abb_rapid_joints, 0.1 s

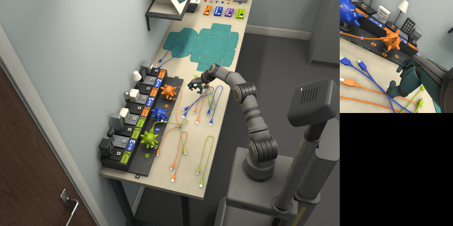R joints 60 56 8 62 35 42 -58, 468 -429 67, 6 16 -99, 95 -32 0, 16, tips 14 19 91, 14 59 91, 6 36 63. Torso joints 576. Base. Camera 137 869 1491, 23 -60 -77, -96 -28 -7
MoveAbsJ [60.3,56.4,7.6,61.7,35.1,42.4,-58.0], vmax, fine, tool0;
g_MoveTo 16.2;
Set_thumb [13.5,19.0,90.5];
Set_index [14.0,59.4,91.3];
Set_middle [5.5,36.1,62.5];
Set_torso [575.8];
Set_base [0.0,0.0,0.0];

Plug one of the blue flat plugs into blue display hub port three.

MoveAbsJ [57.5,45.4,10.9,80.1,36.8,34.1,-59.4], vmax, fine, tool0;
g_MoveTo 14.3;
Set_thumb [14.5,19.0,90.5];
Set_index [13.9,58.4,91.3];
Set_middle [5.5,37.1,62.5];
Set_base [-0.1,0.1,0.0];
